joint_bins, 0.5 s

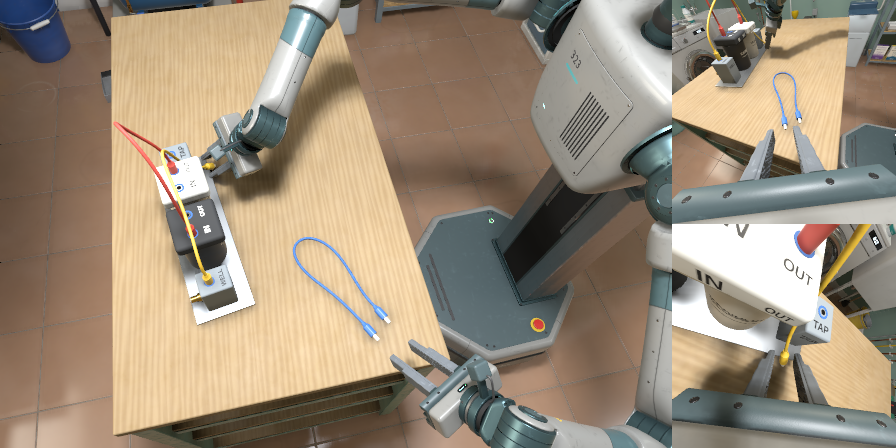R joints 95 20 -120 76 -119 66 -130, 829 -218 853, 51 -33 -80, 21 -85 49, 34. L joints 9 50 7 117 -88 83 -39, 526 325 915, 32 -69 -65, -91 -43 0, 34. Torso joints 675. Base. Camera 733 497 1802, -14 -46 -88, -97 23 4

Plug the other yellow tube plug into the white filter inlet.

127 128 128 126 129 127 126 0 128 128 128 128 128 128 128 68 128 128 128 128
